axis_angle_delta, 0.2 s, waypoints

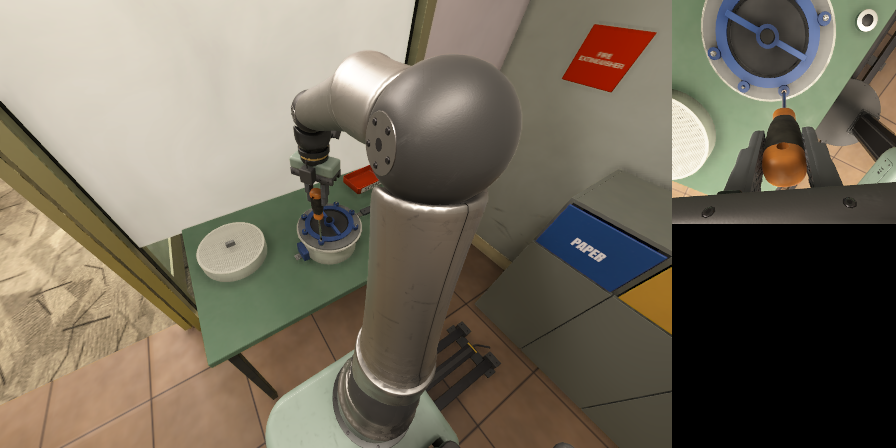R 449 -95 299, 0 0 -100, -83 -55 0, 31. Base. Camera 1 110 723, 59 -34 -73, -50 -86 0

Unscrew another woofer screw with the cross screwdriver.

position: -0.1 -0.1 -0.2; rotation: 0.00 -0.01 1.00 29.9; gripper: 2.1
